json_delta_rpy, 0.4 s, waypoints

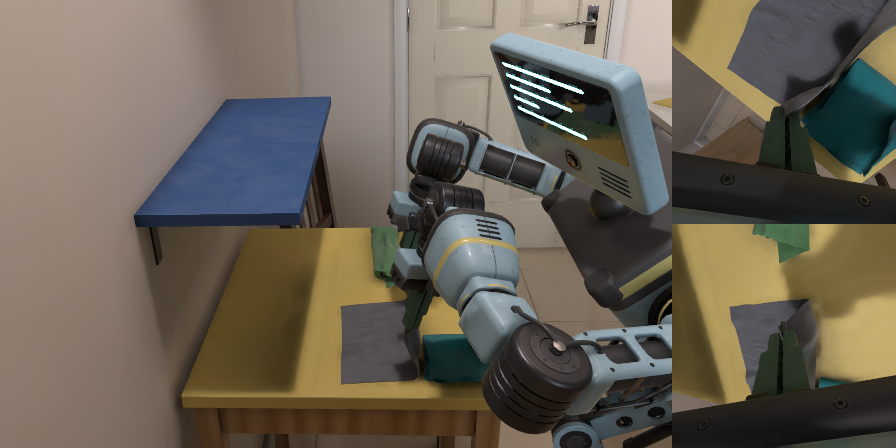R 525 -85 109, 29 1 -96, -94 -19 -29, 2. L 521 119 104, 29 0 -96, -89 -37 -27, 2. Base. Camera 563 1013 715, 7 -90 -44, -100 -6 -5

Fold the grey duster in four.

{"right": {"position": {"x": 38.1, "y": 7.8, "z": -3.3}, "rotation": {"roll": 0.2, "pitch": 3.5, "yaw": -1.4}, "grip": 0.03}, "left": {"position": {"x": 29.3, "y": 7.7, "z": -4.0}, "rotation": {"roll": 1.0, "pitch": 3.3, "yaw": -3.6}, "grip": 0.03}, "base": {"forward": 0.0, "left": 0.2, "turn_left": 0.0}}
